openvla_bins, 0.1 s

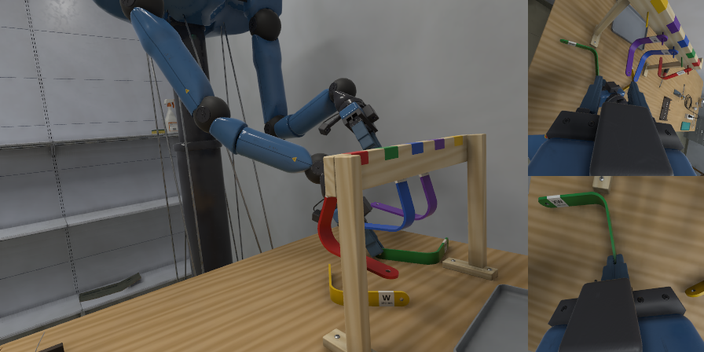R 255 166 714, 53 82 -19, -53 15 -83, 4. L 261 -65 750, 18 78 -60, -67 -35 -65, 48. Base. Camera 1078, -9 -99 -12

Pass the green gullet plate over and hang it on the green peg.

125 122 131 129 128 127 0 126 130 131 125 124 131 130 128 128 128
